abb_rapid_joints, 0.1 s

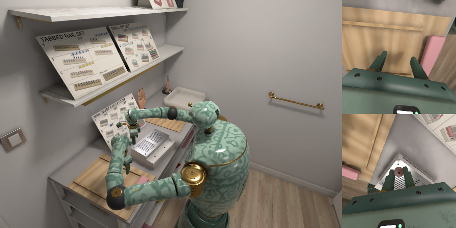R joints 101 0 -73 63 127 -130 66, 574 22 149, 0 0 -100, 68 -73 0, 24. L joints 97 45 -78 105 128 -121 3, 517 211 106, 1 0 -100, -99 13 0, 64. Torso joints 221. Base. Camera 12 754 971, 33 -77 -55, -90 -43 7
T_ROB_R: MoveAbsJ [101.1,-0.2,-73.4,63.2,127.4,-130.3,66.3], vmax, fine, tool0;
T_ROB_R: g_MoveTo 23.9;
T_ROB_L: MoveAbsJ [96.8,44.7,-78.3,104.6,128.3,-121.0,3.0], vmax, fine, tool0;
T_ROB_L: g_MoveTo 64.5;
Set_torso [221.3];
Set_base [0.0,0.0,0.0];

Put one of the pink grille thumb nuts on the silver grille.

T_ROB_R: MoveAbsJ [100.4,-0.1,-73.4,63.5,126.5,-129.8,66.0], vmax, fine, tool0;
T_ROB_R: g_MoveTo 0.0;
Set_base [0.0,0.1,0.0];
